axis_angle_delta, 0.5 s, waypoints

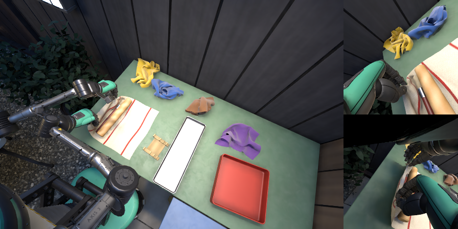R 408 93 834, 0 3 -100, 99 -10 -1, 0, tips 16 46 121, 21 58 126, 4 53 125, -12 49 122, -28 51 109. L 584 78 833, 0 3 -100, -100 0 0, 0, tips 16 -40 124, 21 -52 126, 4 -48 124, -12 -47 122, -27 -49 110. Base. Camera 307 -365 1560, 41 15 -90, 45 -89 5

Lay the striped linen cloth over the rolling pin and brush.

right position: -0.1 -3.8 0.3; rotation: 1.00 -0.01 0.00 3.5; thumb: 0.1 1.1 -0.5; index: 0.0 -1.3 -0.4; middle: 0.1 -0.5 -0.2; ring: 0.0 0.0 0.0; little: 0.0 0.0 0.0
left position: 0.1 -3.8 0.4; rotation: 1.00 -0.04 -0.01 3.3; gripper: 0.1; thumb: 0.2 -1.8 -0.8; index: -0.1 1.4 -0.6; middle: 0.0 0.2 -0.2; ring: 0.0 -0.1 0.0; little: 0.0 -0.1 0.0
base: 0.0 0.1 0.0
